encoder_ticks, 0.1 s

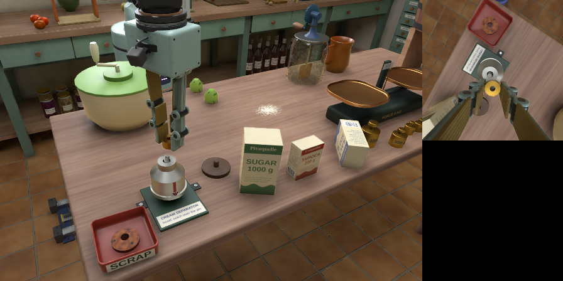R joints 16 44 86 0 50 -129, 872 -234 165, 0 0 -100, -92 -40 0, 34. Torso joints 149. Camera 1420 -435 555, -72 40 -57, 48 88 2
2225,2552,3023,2050,2619,578,34,149

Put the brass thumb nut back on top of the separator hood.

2231,2568,2988,2048,2633,516,0,149
